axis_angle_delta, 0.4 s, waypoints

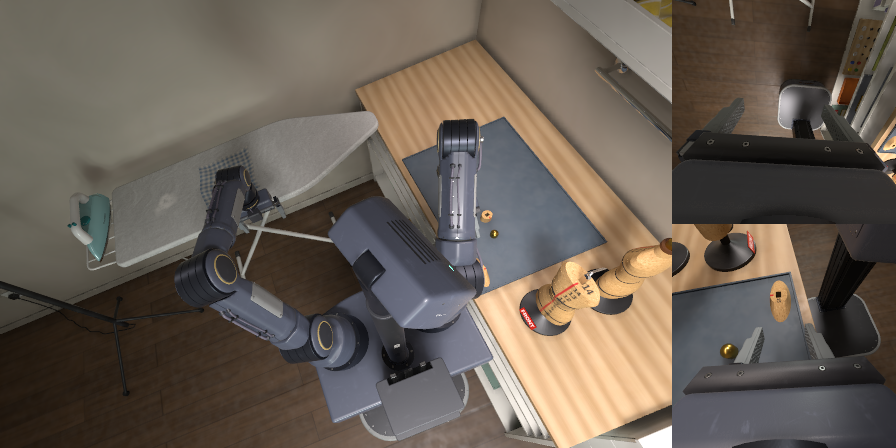R 238 -359 69, -76 7 -64, 9 100 0, 57. L 442 221 302, 0 0 -100, 0 -100 0, 110. Base. Camera -192 17 1260, 48 1 -87, -33 -93 -19

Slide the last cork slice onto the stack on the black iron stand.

right position: 0.0 0.0 0.0; rotation: -0.36 0.92 0.16 0.1
left position: 0.0 0.0 0.0
base: -7.2 0.0 -0.1
